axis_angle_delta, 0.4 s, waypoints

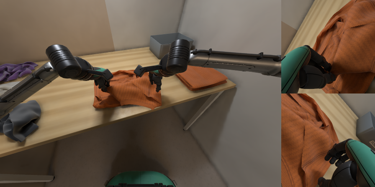R 519 -71 94, 3 -10 -99, 96 28 0, 40, tips 15 20 124, 21 75 125, 4 75 125, -12 75 122, -28 77 109. L 506 169 90, 3 10 -99, -97 24 -1, 0, tips 18 -42 125, 21 -56 127, 4 -46 125, -12 -46 121, -28 -49 109. Base. Head 0 34. Camera 187 0 404, 67 0 -74, 0 -100 0

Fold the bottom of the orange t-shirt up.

right position: 0.1 -0.1 -1.3; gripper: 4.0; thumb: 0.0 0.0 0.0; index: 0.0 0.0 0.0; middle: 0.0 0.0 0.0; ring: 0.0 0.0 0.0; little: 0.0 0.0 0.0
left position: 0.0 0.0 0.0; thumb: 0.4 -4.4 -2.8; index: -0.2 2.8 -1.4; middle: 0.2 1.1 -0.7; ring: 0.0 -0.1 0.0; little: 0.0 -0.1 0.0
base: 0.0 0.0 0.0
